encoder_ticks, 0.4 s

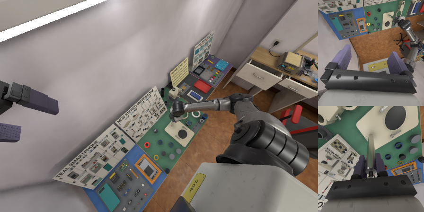R joints 0 56 -38 115 43 -77 -25, 310 -337 206, 0 1 -100, -92 38 0, 24. L joints 106 31 -76 97 121 -100 58, 460 83 753, -16 -22 -96, -26 -93 26, 94. Torso joints 603. Base. Camera 203 -47 971, 31 -34 -89, -74 -68 0
2050,2686,1618,3357,2532,1174,1766,24,3254,2397,1185,3152,3422,909,2710,94,603,0,0,2048

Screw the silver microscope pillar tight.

1961,2595,1768,3358,2481,1096,2283,10,3254,2397,1185,3153,3422,909,2710,94,604,0,0,2048
